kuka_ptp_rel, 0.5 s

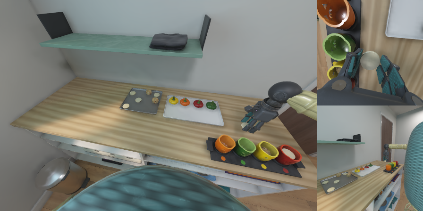R joints 99 81 85 127 -87 -93 -31, 549 -411 945, 1 0 -100, 98 -22 1, 50. Torso joints 587. Base. Head 11 45. Camera 129 14 1438, 69 13 -71, 19 -98 0

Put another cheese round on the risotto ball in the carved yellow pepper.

PTP_REL {A1 2.24, A2 11.93, A3 -0.31, A4 5.07, A5 0.33, A6 -2.36, A7 -4.58}
GRIP(44.2)
